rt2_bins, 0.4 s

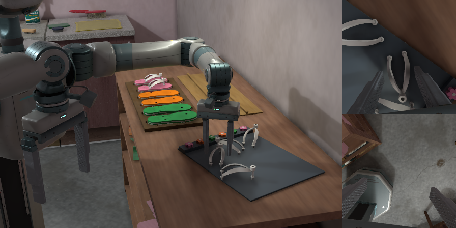R 474 -291 250, 0 0 -100, 0 -100 0, 128. L 545 341 49, 0 0 -100, -97 -24 0, 63. Base. Camera 1112 -925 753, -47 80 -38, 87 49 -3

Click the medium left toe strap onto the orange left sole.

0 128 128 128 128 128 128 0 128 128 121 128 128 128 130 128 128 128
